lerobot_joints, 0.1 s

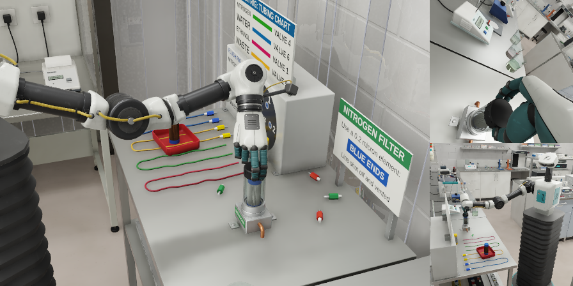R joints 57 24 41 -23 -114 106, 482 -556 162, 0 -1 -100, -71 -70 1, 45, tips 8 16 124, 25 75 125, 7 77 126, -10 43 56, -22 42 51. Torso joints 447. Base. Camera -372 -1217 865, 63 59 -51, 68 -73 0
{"j1.pos": 57.0, "j2.pos": 24.3, "j3.pos": 40.9, "j4.pos": -23.4, "j5.pos": -113.8, "j6.pos": 106.4, "grip.pos": 47, "thumb_x.pos": 7.7, "thumb_y.pos": 16.3, "thumb_z.pos": 123.8, "index_x.pos": 25.0, "index_y.pos": 75.2, "index_z.pos": 125.3, "middle_x.pos": 7.3, "middle_y.pos": 77.5, "middle_z.pos": 125.7, "ring_x.pos": -10.0, "ring_y.pos": 43.0, "ring_z.pos": 55.7, "little_x.pos": -22.0, "little_y.pos": 42.0, "little_z.pos": 50.9, "t1.pos": 446.6, "forward.pos": 0.0, "left.pos": 0.0, "turn_left.pos": 0.0}

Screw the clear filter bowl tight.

{"j1.pos": 56.9, "j2.pos": 24.3, "j3.pos": 41.0, "j4.pos": -23.2, "j5.pos": -114.2, "j6.pos": 106.7, "grip.pos": 33, "thumb_x.pos": 9.9, "thumb_y.pos": 20.7, "thumb_z.pos": 123.4, "index_x.pos": 24.5, "index_y.pos": 73.2, "index_z.pos": 124.8, "middle_x.pos": 7.1, "middle_y.pos": 75.5, "middle_z.pos": 125.2, "ring_x.pos": -10.3, "ring_y.pos": 42.4, "ring_z.pos": 55.8, "little_x.pos": -21.3, "little_y.pos": 41.3, "little_z.pos": 50.7, "t1.pos": 446.6, "forward.pos": -0.1, "left.pos": 0.2, "turn_left.pos": 0.0}
